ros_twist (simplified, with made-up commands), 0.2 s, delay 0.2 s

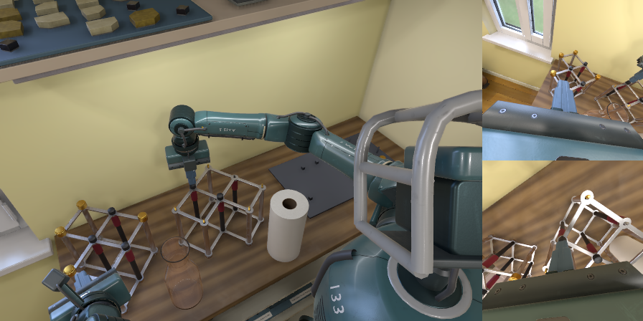R 597 -183 202, 0 0 -100, -69 -72 0, 0. L 537 205 317, 82 -30 -49, -34 -94 1, 0. Base. Camera 123 308 906, 38 -62 -69, -85 -52 -1

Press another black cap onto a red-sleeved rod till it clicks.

right_twist: {linear: {x: 0.000, y: 0.001, z: -0.041}, angular: {x: 0.00, y: 0.00, z: 0.00}}
right_gripper: {position: 0.000}
left_twist: {linear: {x: 0.000, y: 0.000, z: 0.000}, angular: {x: 0.00, y: 0.00, z: 0.00}}
left_gripper: {position: 0.000}
cmd_vel: {linear: {x: 0.000, y: 0.000}, angular: {z: 0.00}}
